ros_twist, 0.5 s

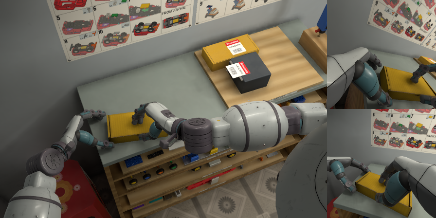R 653 173 863, 21 51 -83, 96 5 27, 34, tips 21 31 153, 30 85 154, 6 85 154. L 702 290 832, 8 -82 -57, -100 -7 -4, 103, tips 21 4 154, 30 -119 155, 6 -120 155. Base. Camera 62 267 1863, 53 -16 -83, -28 -96 0

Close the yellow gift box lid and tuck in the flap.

right_twist: {linear: {x: -0.001, y: 0.000, z: -0.002}, angular: {x: 0.01, y: 0.01, z: 0.00}}
right_gripper: {position: 0.033}
right_thumb: {thumb_x: 0.000, thumb_y: 0.000, thumb_z: 0.000}
right_index: {index_x: 0.000, index_y: 0.000, index_z: 0.000}
right_middle: {middle_x: 0.000, middle_y: 0.000, middle_z: 0.000}
left_twist: {linear: {x: -0.003, y: 0.040, z: 0.007}, angular: {x: 0.00, y: 0.00, z: 0.00}}
left_gripper: {position: 0.105}
left_thumb: {thumb_x: 0.000, thumb_y: -0.003, thumb_z: 0.001}
left_index: {index_x: 0.000, index_y: 0.000, index_z: 0.000}
left_middle: {middle_x: 0.000, middle_y: 0.000, middle_z: 0.000}
cmd_vel: {linear: {x: 0.000, y: 0.000}, angular: {z: 0.000}}
